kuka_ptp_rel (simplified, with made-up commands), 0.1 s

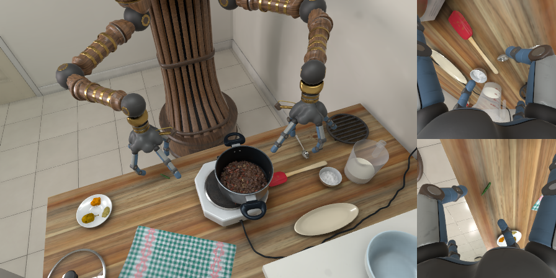R joints 54 85 -82 95 78 -91 97, 766 -347 92, 17 -2 -99, 54 -84 11, 106, tips 0 -69 179, 146 0 158, 0 56 179, -146 0 158. L joints 36 97 -93 72 91 -73 46, 907 240 131, 28 -7 -96, -95 -16 -27, 105, tips 0 69 179, 146 0 158, 0 -56 179, -146 0 158. Torso joints 139. Camera 1453 -260 1004, -62 13 -78, 30 95 -8

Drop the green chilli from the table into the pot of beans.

R: PTP_REL {A1 -0.87, A2 -0.29, A3 -0.41, A4 -1.37, A5 0.21, A6 -0.19, A7 -0.18}
R: GRIP(83.2)
R: SET_thumb({thumb_x 0.0, thumb_y 3.8, thumb_z 0.0})
R: SET_middle({middle_x 0.0, middle_y -3.9, middle_z -4.0})
L: PTP_REL {A1 -1.46, A2 -0.82, A3 -0.76, A4 -2.31, A5 -0.78, A6 0.51, A7 -2.66}
L: GRIP(82.5)
L: SET_thumb({thumb_x 0.0, thumb_y -3.9, thumb_z 0.0})
L: SET_middle({middle_x 0.0, middle_y 3.6, middle_z -4.0})
